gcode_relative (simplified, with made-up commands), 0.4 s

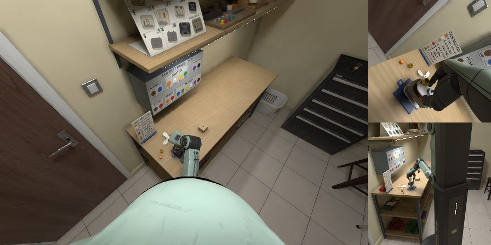R 557 77 141, 31 -16 -94, 47 88 1, 16, tips 20 32 148, 20 82 150, 8 52 90, -13 48 79. Base. Head 5 52. Camera 106 7 956, 61 5 -79, 9 -100 0

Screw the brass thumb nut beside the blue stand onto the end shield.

G91 G1 X1.1 Y2.8 Z-0.6 A0.0 B0.0 C0.0 S11.8
M100 (index) 0.3 -1.2 -0.9
